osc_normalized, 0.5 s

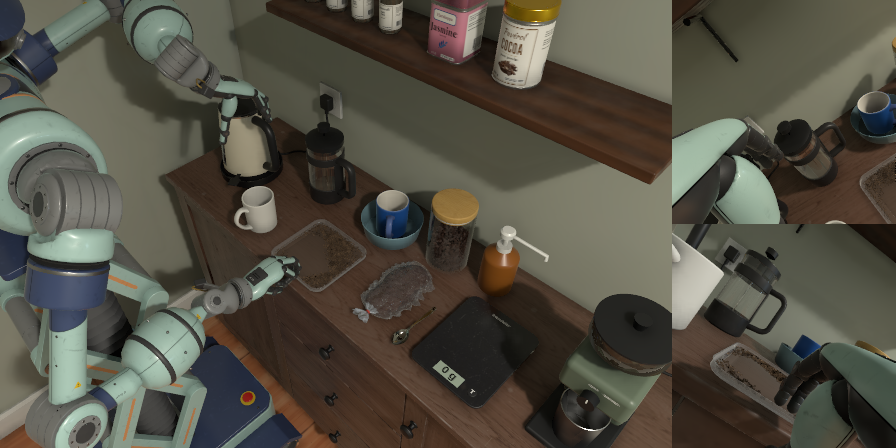R 381 -232 5, 55 1 -83, 83 -2 55, 39, tips 15 20 124, 23 74 125, 6 75 125, -10 40 66. L 449 -66 315, 0 0 -100, -100 0 0, 96, tips 15 12 123, 21 -106 124, 4 -106 125, -13 -107 122. Camera -35 -908 950, 46 54 -70, 73 -68 -4

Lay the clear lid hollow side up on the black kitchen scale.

[-0.044, -0.003, 0.019, 0.000, 0.000, 0.000, 0.39, 0.001, 0.025, 0.000, 0.000, 0.005, 0.000, 0.000, -0.052, 0.000, 0.000, 0.000, 0.000, 0.000, 0.000, 0.000, 0.000, 0.000, 0.000, -1.00, 0.000, 0.000, 0.000, 0.000, 0.000, 0.000, 0.000, 0.000, 0.000, 0.000, 0.000, 0.000]
